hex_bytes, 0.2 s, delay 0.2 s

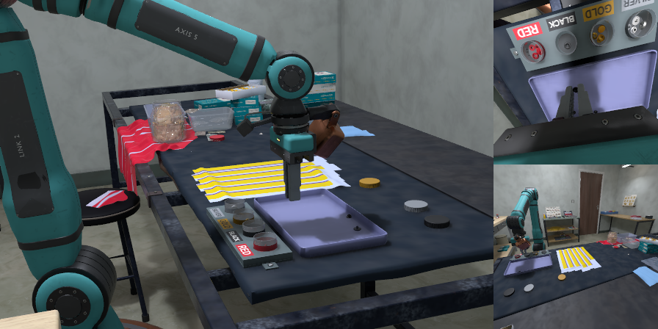R 68 378 1141, 0 100 1, -28 0 96, 10. Camera 464, -1 27 96, 100 5 0

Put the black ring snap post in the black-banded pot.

9127FF8CE800800800FF2
